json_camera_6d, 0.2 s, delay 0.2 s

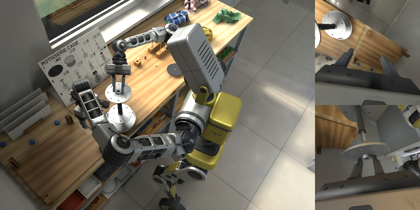R -188 -73 1240, -5 100 8, 100 4 6, 29. L -294 58 1131, -7 58 81, -42 72 -55, 80. Base. Camera 1276, 7 -58 -81
{"right": {"position": [-0.188, -0.073, 1.240], "rotation": [-0.052, -0.079, 0.996, 0.998, 0.041, 0.055], "gripper": 0.029}, "left": {"position": [-0.294, 0.058, 1.131], "rotation": [0.906, 0.376, -0.195, -0.419, 0.723, -0.550], "gripper": 0.080}, "base": [0.000, 0.000, 0.000]}

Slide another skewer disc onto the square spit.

{"right": {"position": [-0.191, -0.053, 1.269], "rotation": [-0.052, -0.079, 0.996, 0.998, 0.041, 0.055], "gripper": 0.000}, "left": {"position": [-0.294, 0.059, 1.131], "rotation": [0.906, 0.376, -0.195, -0.419, 0.723, -0.550], "gripper": 0.080}, "base": [0.000, 0.000, 0.000]}
